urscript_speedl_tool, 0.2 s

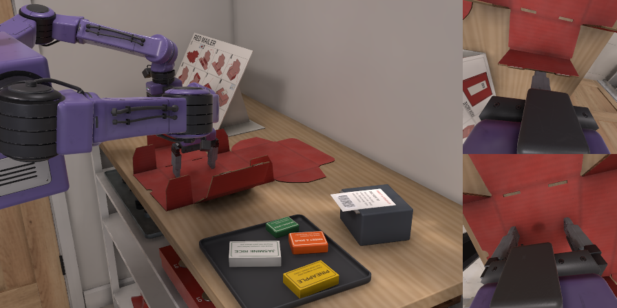R -121 578 1293, -12 97 23, 88 0 48, 94. L -205 498 1447, 1 100 1, -88 1 -47, 0. Base. Camera 596, -1 39 92, 100 3 0

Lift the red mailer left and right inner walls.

speedl(in_tool([0.000, 0.000, 0.000, 0.00, 0.00, 0.00]), a=5) # right
rq_move(0) # right
speedl(in_tool([0.108, 0.000, -0.051, 0.00, 0.00, 0.00]), a=5) # left
rq_move(254) # left
set_base([0.000, 0.000, 0.00])
